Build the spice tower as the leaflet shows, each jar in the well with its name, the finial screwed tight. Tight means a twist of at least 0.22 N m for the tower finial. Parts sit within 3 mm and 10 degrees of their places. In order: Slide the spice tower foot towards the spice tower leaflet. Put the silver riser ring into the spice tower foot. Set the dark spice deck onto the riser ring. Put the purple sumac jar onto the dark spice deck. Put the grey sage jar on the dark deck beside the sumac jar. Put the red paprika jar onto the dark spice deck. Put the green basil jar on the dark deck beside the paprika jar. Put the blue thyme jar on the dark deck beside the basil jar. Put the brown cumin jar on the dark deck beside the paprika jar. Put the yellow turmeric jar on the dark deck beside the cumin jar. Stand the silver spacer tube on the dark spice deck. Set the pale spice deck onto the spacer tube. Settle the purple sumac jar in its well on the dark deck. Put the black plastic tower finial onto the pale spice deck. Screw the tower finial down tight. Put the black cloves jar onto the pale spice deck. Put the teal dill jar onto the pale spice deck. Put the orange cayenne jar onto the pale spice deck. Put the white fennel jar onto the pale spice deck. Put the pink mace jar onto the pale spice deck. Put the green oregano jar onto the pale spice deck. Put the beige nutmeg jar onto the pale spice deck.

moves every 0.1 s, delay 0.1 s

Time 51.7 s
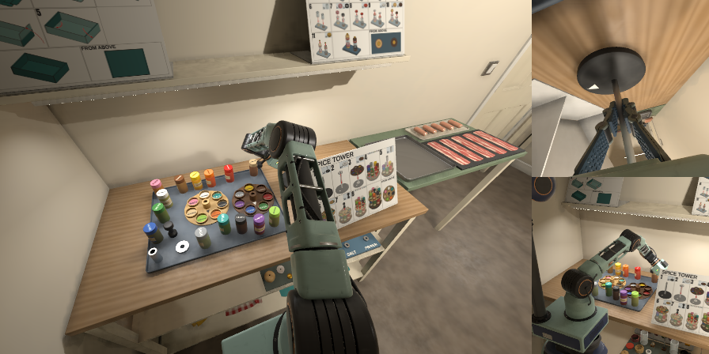C543 R536659437574564521473499596012e515568354 E480543

R486498477
R487498480
R489498484
R491498487
R493498491
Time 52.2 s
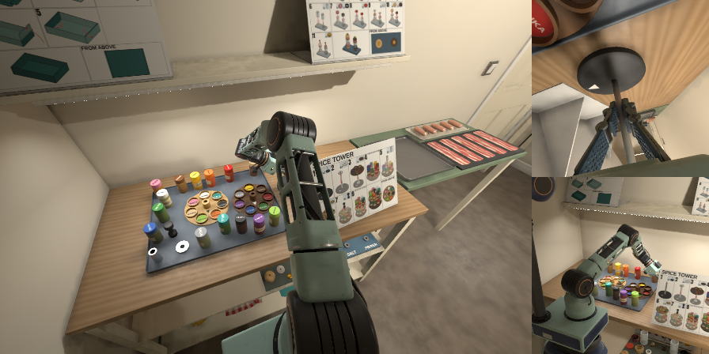C543 R531659428574564521473499596012e513561352 E480543

R495498493
R496498495
hold
hold
R496498496
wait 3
R500499499500500500500
hold
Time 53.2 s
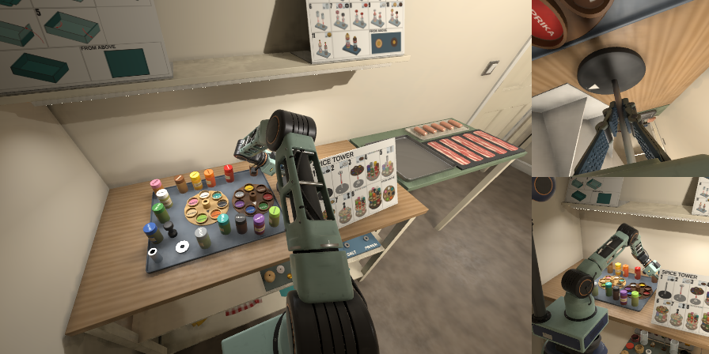C543 R530659427574564521474499596012e513560351 E480543

hold
hold
R500500500
hold
hold
